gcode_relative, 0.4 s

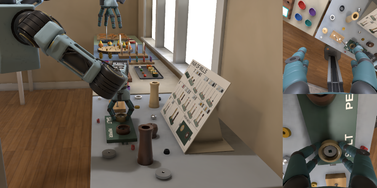R 431 -173 34, 0 0 -100, -80 60 0, 41, tips 18 -28 130, 19 29 131, -19 29 131, -19 -29 131. L 540 75 412, 0 0 -100, 0 -100 0, 112, tips 19 66 131, 19 -66 131, -19 -66 131, -19 66 131. Base. Camera -269 -1203 542, 59 75 -31, 79 -62 1

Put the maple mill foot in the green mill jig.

T1 G91 G1 X-0.1 Y0.3 Z1.2 A0.0 B0.0 C0.0 S42.2
T1 M100 (thumb) 0.7 -16.1 3.7
T1 M100 (index) -1.0 25.9 7.8
T1 M100 (middle) -1.0 27.1 8.0
T1 M100 (ring) -1.0 -26.3 8.0
T2 G91 G1 X-0.4 Y0.0 Z0.2
